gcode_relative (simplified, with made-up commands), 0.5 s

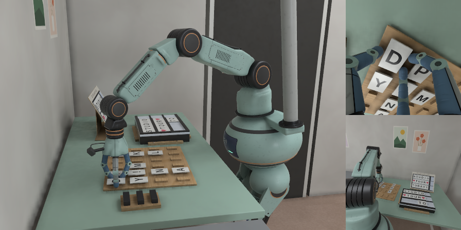R 574 225 24, 1 1 -100, -8 -100 -1, 42, tips 0 -49 147, 17 10 146, -17 9 147. Base. Camera 612 1329 541, -20 -94 -26, -98 21 0

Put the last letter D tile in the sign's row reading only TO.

G91 G1 X-0.2 Y-0.2 Z-1.1 A0.0 B0.0 C0.0 S37.6
M100 (thumb) 0.0 7.0 -0.1
